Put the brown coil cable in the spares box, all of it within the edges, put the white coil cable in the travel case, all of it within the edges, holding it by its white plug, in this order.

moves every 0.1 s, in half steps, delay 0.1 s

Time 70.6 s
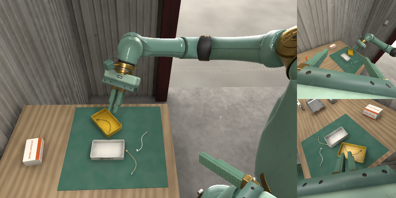C548 R475644366474573436408500538009e557619424 L514583284434529569574506568110e567614194

R499500498
hold
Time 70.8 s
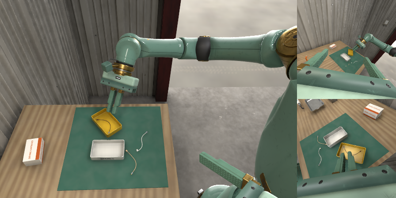C548 R474644366475573436407500537009e555619422 L514583285434529569574506567110e568614194

hold
hold
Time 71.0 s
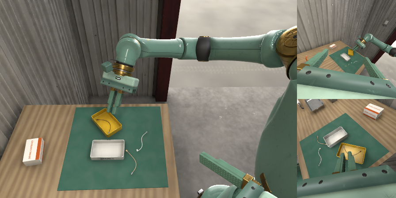C548 R474644365474573437407500538009e555619422 L514583284434529569574506567110e568614194

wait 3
R499506487498500501500
R495516474496500502500
R492530462495500502500
